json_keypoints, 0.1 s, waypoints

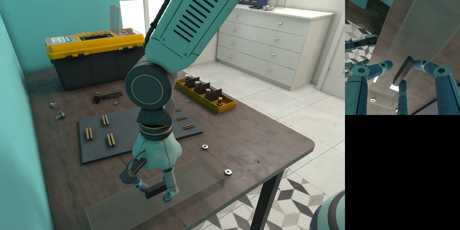R 373 77 58, 0 0 -100, 81 -58 0, 46, tips 0 -31 146, 27 16 147, -27 16 147. Base. Camera 210 374 453, 34 -78 -53, -92 -39 -1
{"arm": {"points": [372.8, 76.8, 177.6, 345.9, 96.2, 57.6, 399.7, 57.5, 57.6], "thumb": [0.0, -31.0, 146.4], "index": [26.8, 15.7, 146.8], "middle": [-27.0, 15.9, 146.6]}, "base": [0.0, 0.0, 0.000]}

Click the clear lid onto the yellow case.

{"arm": {"points": [372.8, 76.9, 177.7, 353.7, 90.7, 57.6, 392.0, 63.1, 57.7], "thumb": [0.0, -21.0, 148.4], "index": [17.8, 10.7, 146.8], "middle": [-19.0, 10.9, 146.6]}, "base": [0.1, -0.2, 0.000]}
